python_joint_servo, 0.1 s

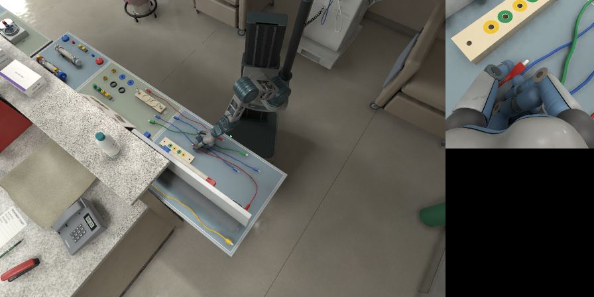R joints -38 87 46 119 17 -25 157, 436 -323 791, 21 -65 -73, -85 25 -47, 3, tips 0 -27 167, -17 0 125, 0 -5 144, 23 0 95. Torso joints 580. Base. Camera 1086 -28 2247, -40 -9 -91, -15 99 -3
arm.servo_j([-0.660, 1.525, 0.805, 2.086, 0.291, -0.441, 2.747])
arm.gripper.move(0.003)
arm.move_thumb(0.000, -0.027, 0.167)
arm.move_index(-0.017, 0.000, 0.125)
arm.move_middle(0.000, -0.005, 0.144)
arm.move_ring(0.023, 0.000, 0.095)
torso.move(0.580)
base.move(0.000, 0.000, 0.000)

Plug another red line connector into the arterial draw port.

arm.servo_j([-0.660, 1.528, 0.825, 2.081, 0.288, -0.462, 2.752])
arm.gripper.move(0.000)
arm.move_thumb(0.000, -0.012, 0.162)
arm.move_index(-0.020, 0.000, 0.121)
arm.move_middle(0.000, -0.020, 0.129)
arm.move_ring(0.023, 0.000, 0.099)
